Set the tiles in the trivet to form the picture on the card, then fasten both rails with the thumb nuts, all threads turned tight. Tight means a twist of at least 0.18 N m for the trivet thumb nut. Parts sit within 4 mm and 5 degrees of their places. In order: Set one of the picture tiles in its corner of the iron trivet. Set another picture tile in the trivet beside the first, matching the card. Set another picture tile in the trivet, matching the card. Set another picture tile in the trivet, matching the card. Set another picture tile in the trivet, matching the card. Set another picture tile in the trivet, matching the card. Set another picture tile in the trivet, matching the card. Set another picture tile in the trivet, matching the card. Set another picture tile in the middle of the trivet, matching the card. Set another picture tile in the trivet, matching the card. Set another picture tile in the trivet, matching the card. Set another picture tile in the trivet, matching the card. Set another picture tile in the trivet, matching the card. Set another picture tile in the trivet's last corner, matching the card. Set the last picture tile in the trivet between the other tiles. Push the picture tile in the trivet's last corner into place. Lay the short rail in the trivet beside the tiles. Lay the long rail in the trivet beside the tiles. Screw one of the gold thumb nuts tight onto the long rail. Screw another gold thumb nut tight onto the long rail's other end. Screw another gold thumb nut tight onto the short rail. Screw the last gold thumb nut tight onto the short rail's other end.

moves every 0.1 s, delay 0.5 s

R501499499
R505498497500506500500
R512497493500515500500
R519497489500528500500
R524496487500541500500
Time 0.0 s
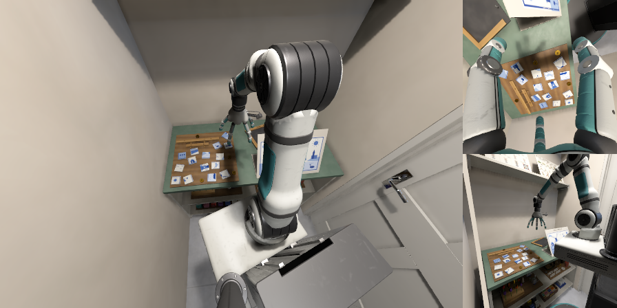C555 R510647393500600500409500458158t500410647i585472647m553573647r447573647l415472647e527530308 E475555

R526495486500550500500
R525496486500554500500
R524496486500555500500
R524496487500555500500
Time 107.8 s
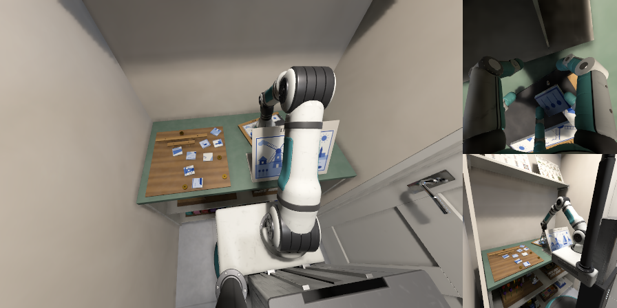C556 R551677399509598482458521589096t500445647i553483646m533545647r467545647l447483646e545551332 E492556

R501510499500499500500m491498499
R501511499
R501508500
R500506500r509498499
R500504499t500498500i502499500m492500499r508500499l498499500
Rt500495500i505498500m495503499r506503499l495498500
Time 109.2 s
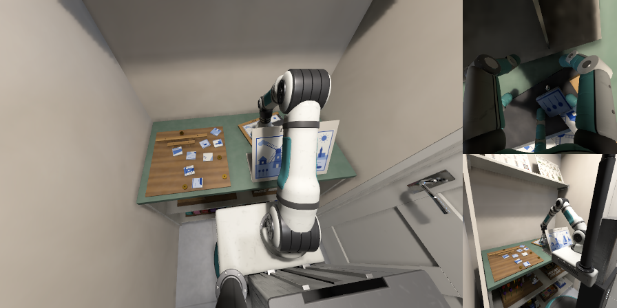C556 R551682399509598482458521588110t500436647i561480647m534552646r466552646l439480647e545554334 E492556

R501498499499500502500m502501500r499501500
R505496495496500508500r499500500
R508495492493500513500m502498500r498497500
R503495494493500509500m502497500r498496500
R495496498493499501500r498497500
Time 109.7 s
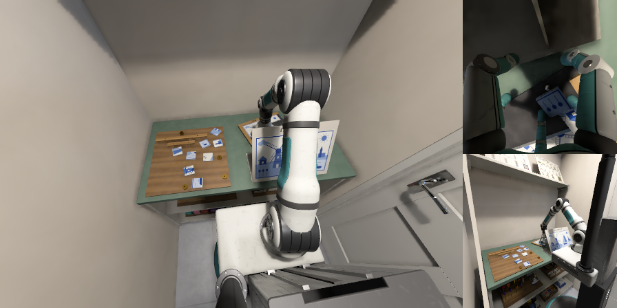C556 R551682399509598482458521588116t500435647i562480647m535555646r465556646l438480647e545554334 E492556

R489497498
R487499498
R488499497
R490499497
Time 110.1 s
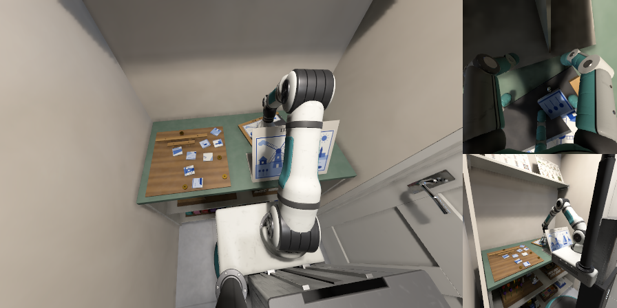C556 R553681397497597475455521587117t500435647i562480647m538555646r463556646l438480647e549555335 E492556

R494499498
hold
hold
R503499500r502500500
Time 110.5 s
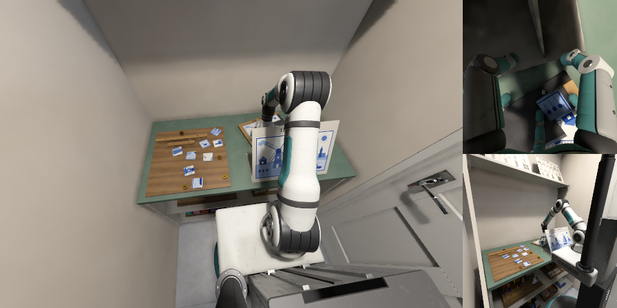C556 R548680396499595470454526585116t500435647i562480647m539553646r461553646l438480647e547556336 E492556

R506498500
R506495500
R504491500
R502488499
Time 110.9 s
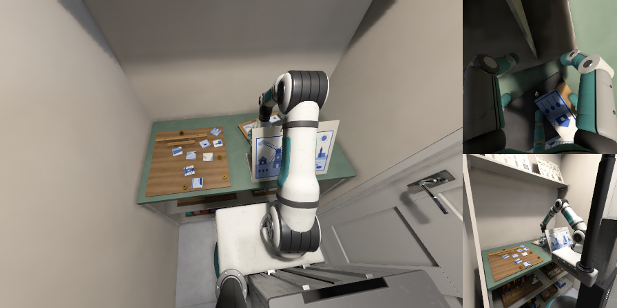C556 R546680396499595470455526585116t500435647i562480647m539553646r460553646l438480647e546556336 E492556

R501488499
R500492499
R500496499
hold
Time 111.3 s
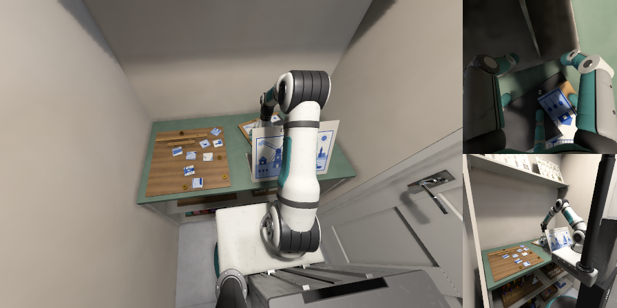C556 R548678396498595470454526585115t500435647i562480647m539553646r462553646l438480647e547555335 E492556

hold
Ri501500500l499500500
Rt500496501i508498500m502503501r498503501l492498500
Rt500488502i522493498m507509502r493509502l478493498
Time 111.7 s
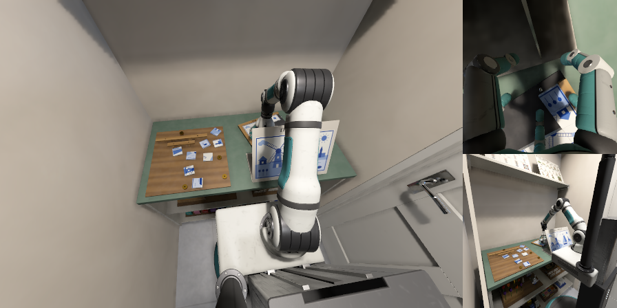C556 R548675396498595470454526585115t500435647i562480647m539553646r462553646l438480647e547553334 E492556

Rt500481501i534489493m511515501r490514501l466489493
Rt500483500i541487484m511516499r490514500l459487484
Rt500488499i529491486r492511499
Rt500492498i517494489m504505499l483494489
Rt500496498i507498494r498503499l493497494
Rt500499499l497499497
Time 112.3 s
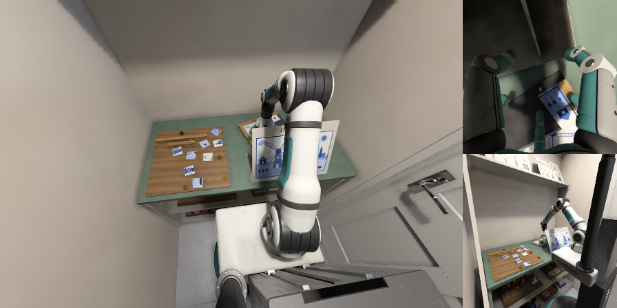C556 R548675396498595470454526585138t500423649i582474645m545562648r455562648l418474645e547553334 E492556

R500499500t500503500m499498500r501499500
R496498503t500506500m497496500r503496500
R489496507t500509500i502499498m495493500r505493500
R478496513500501500500t500510500m494492500r506492500
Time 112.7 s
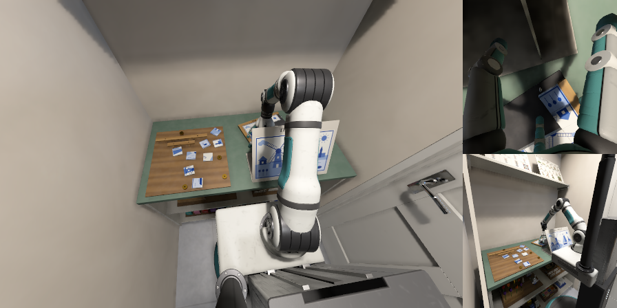C556 R548675396498595470454526585158t500410647i611464631m553573647r447573647l388464630e547553334 E492556

R468497519t500510500m494492500r506492500
R458498526501501499500t500508500m494492500r506492500
R450499531502501499500t500506500m494491500r506491500
R446499532503502500500t500505500m494492500r505492500
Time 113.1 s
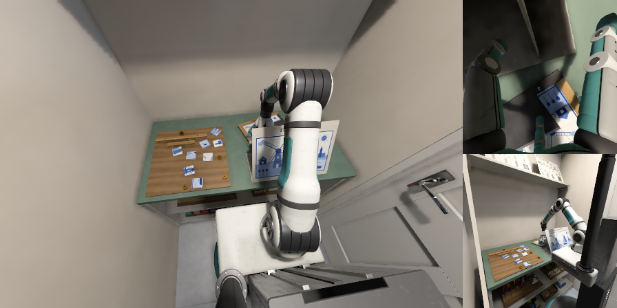C556 R545674398498595470455526585153t500416647i611464631m550568647r451568647l387464629e545554335 E492556

R446499531503502500500t500505500m498497500r502497500
R445499526503502499500t500504500m500501500r499501500
R442499519503502499500t500500501i500500499m498497500r502497500l501500501
R440499505503502500500t500497500i501500499m499500500r500500499l500499500
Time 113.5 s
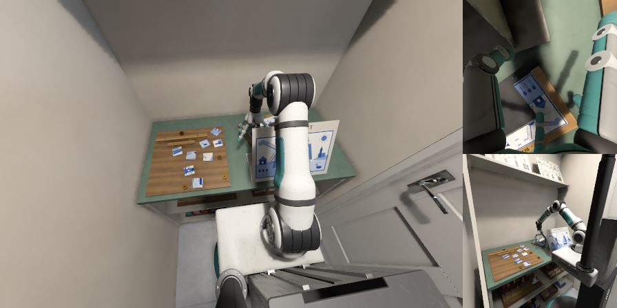C556 R527674409499596471456526586129t500427647i612464630m542558647r458558647l387464629e537561340 E492556

R441499490503502500500t500501500m499498500r502498500l499500500
R448498473504502500500t500502500
R455498459503502500500t500508500i501499499m497495500r503496500l502501502
R464498449503502499500t500501500i502499498m500500499r500499500l501500500
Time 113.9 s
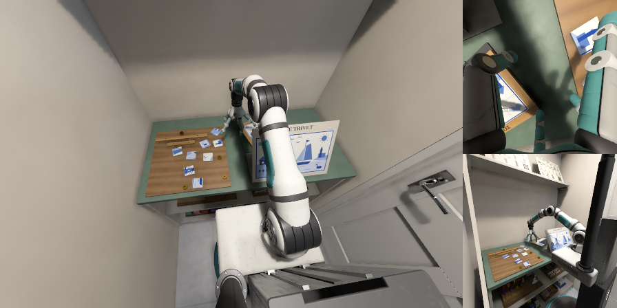C556 R503674420500597474459524588121t500432647i612464630m540555647r460555647l387464629e526573345 E492556

R470499445503502499500t500502500m499499500r501499500
R474498442502502500500m501502500r499501500l497499497
R476498441502502500500l498499498
R476498441502502499500
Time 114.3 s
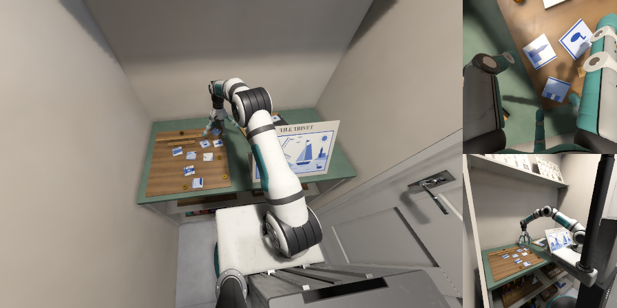C556 R479674410501598479462520590116t500433647i611464631m538553647r462553647l388464630e515568339 E492556

R476499441502502499500l496499496
R476500441502502499500
R476500442501502499500
R476501443501501499500
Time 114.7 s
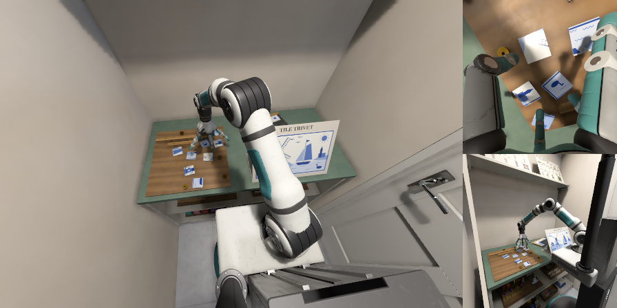C556 R467674386501599483465516592114t500435647i611464631m538553647r462552647l390464632e511554325 E492556

R478502446501501500500
R483504456501501500500
R489506470
R494508484
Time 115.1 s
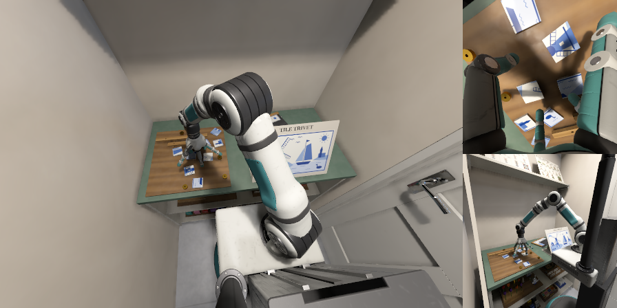C556 R456674361503599487469514594114t500435647i611464631m538553647r462552647l390464632e507546312 E492556

R498509493
hold
R501501500
hold
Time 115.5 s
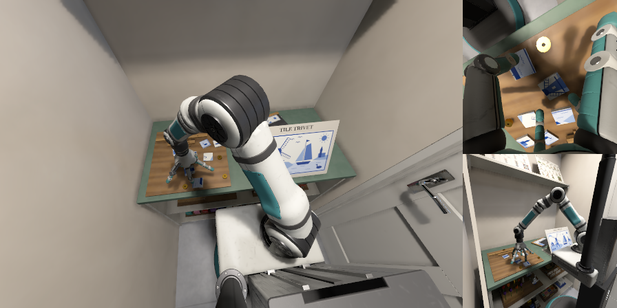C556 R448676342504599489470512595114t500435647i611464631m538553647r462552647l390464632e504543303 E492556

hold
R502504498
R503509497
R502510498
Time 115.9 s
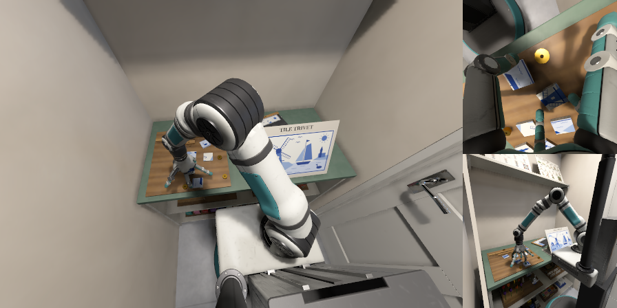C556 R447679340504599488470512595114t500435647i611464631m538553647r462552647l390464632e502544303 E492556

R501507499t500501500m499499500r501499500l497499497
R501505499t500505500m497496500r503496500
R501503499t500508500m495493500r505493500
R501502499t500510500m494491500r506492500l498499498
R501501500t500501500m499498500r501498500
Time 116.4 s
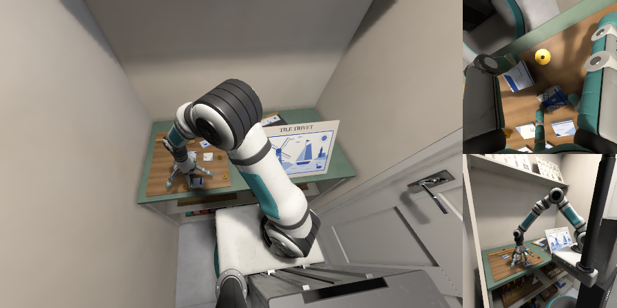C556 R448682340504599488470513595114t500435647i611464631m538553647r462552647l390464632e501545304 E492556

R501501500t500504499i499500501m497497500r503496500l501500500
R501501501t500508498i496501504m495494499r506493499l504501503
R500502501t500510498i493502506m494493499r507492499l506502505
R500502501t500513498i493502506m490489498r511488498l505502504
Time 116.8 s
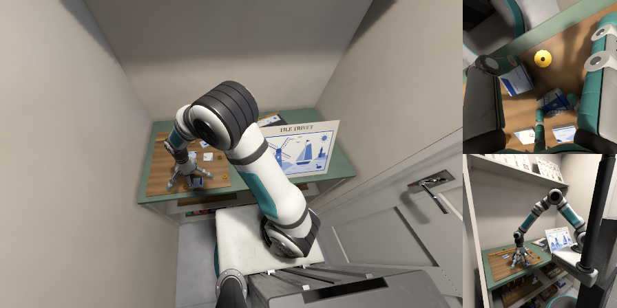C556 R448684340504599488470512595103t500441647i611464631m535548647r465548647l389464631e500546305 E492556

R501501500t500496501i505499495m498500500r503500500l496499496
Ri505499496m498502501r503503501l493498494
R502498499i504499496m498504501
R502494499i504499497m497504501r503505501l494498495
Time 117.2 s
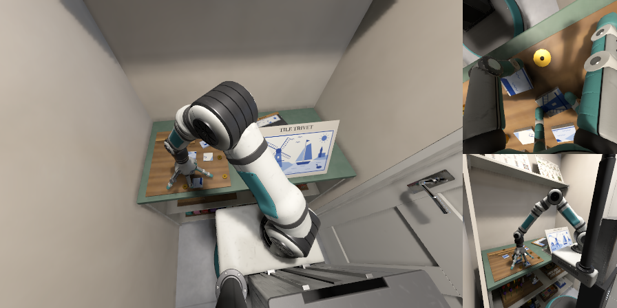C556 R448684340503599489470512595093t500448646i609464633m534544646r466544646l394465635e500547305 E492556

R501488499i504498496m495503500r504503500
R501484499m495502500l495498496
R501488500i502499498m495501500r505500500
Rm495500500
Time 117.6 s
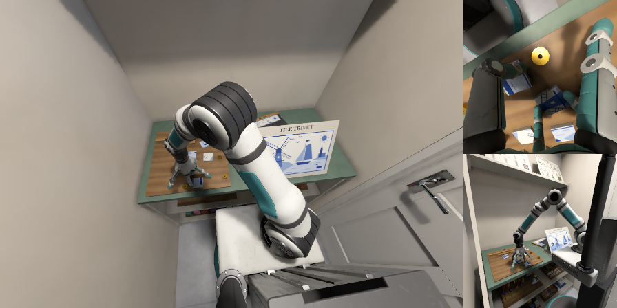C556 R447684341503599489470512595090t500448646i608465633m534541646r466541646l396466637e500547305 E492556

Rm494499499r506499500l496499496
R501499499r506498500
Rr507498499l497499497
Rm493498499r507497499
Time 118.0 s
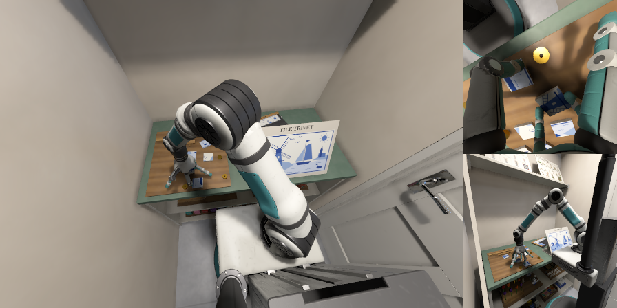C556 R448680341503599488470512595095t500446647i612463630m534545647r466545647l393465634e502545304 E492556

R501498499t500498500m494500499r506499499
R503493501
R506487504
R516486514r507499499
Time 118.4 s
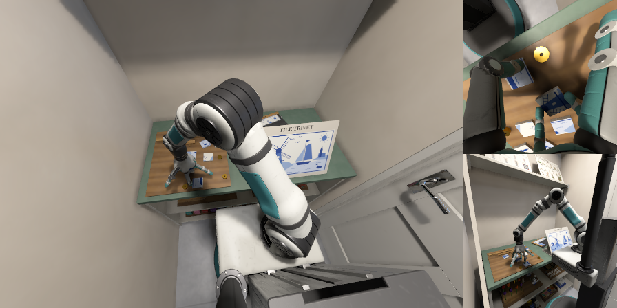C556 R448680341504599488470513595095t500446647i613463629m533545647r466546647l389464630e502545304 E492556

R528490524m494498500
R539493534501498500500m493498500
R545495539501495500500
R548496542500489499500
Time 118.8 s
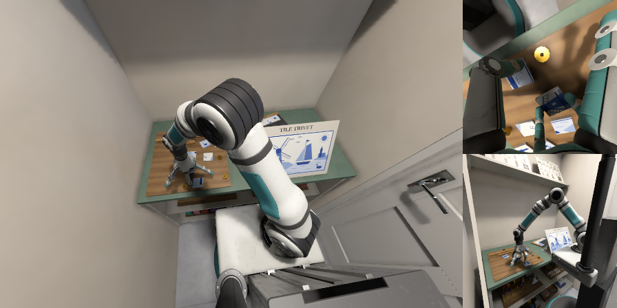C556 R448678341504599488470513595096t500445647i613463629m533546646r466545647l387463629e504543303 E492556

R549497543500483499500r507499500
R548499542501478500500
R548499542501475500500m493497500
R548499542501473499500
